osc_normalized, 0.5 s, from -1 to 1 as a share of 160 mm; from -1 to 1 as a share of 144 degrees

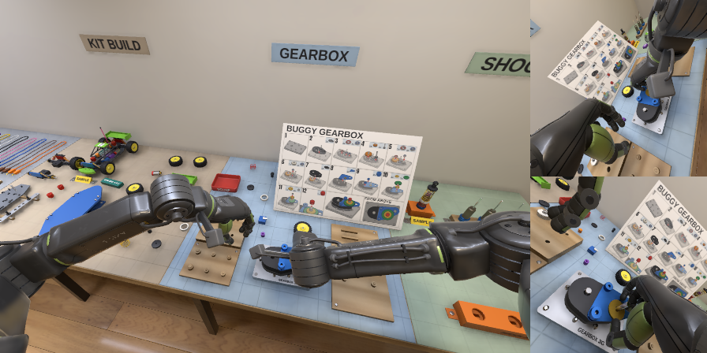R 441 0 48, 4 0 -100, 100 0 4, 21, tips 17 22 107, 17 72 108, 6 44 74, -10 40 66, -21 39 59. L 422 155 143, 2 0 -100, -79 62 -1, 24, tips 15 -27 125, 24 -66 125, 6 -66 125, -10 -40 66, -22 -39 60. Base. Camera 106 19 623, 74 16 -65, 21 -98 0

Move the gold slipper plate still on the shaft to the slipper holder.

[0.000, 0.000, 0.000, 0.000, 0.000, 0.000, 0.65, -0.002, 0.010, -0.006, -0.002, -0.032, -0.006, 0.000, -0.001, -0.009, 0.000, 0.000, -0.007, 0.000, 0.000, 0.000, 0.000, 0.000, 0.000, 0.000, 0.000, 0.000, 0.50, 0.000, 0.000, 0.000, 0.000, 0.000, 0.000, 0.000, 0.000, 0.000, 0.000, 0.000, 0.000, 0.000, 0.000, 0.000, 0.000, 0.000, 0.000]
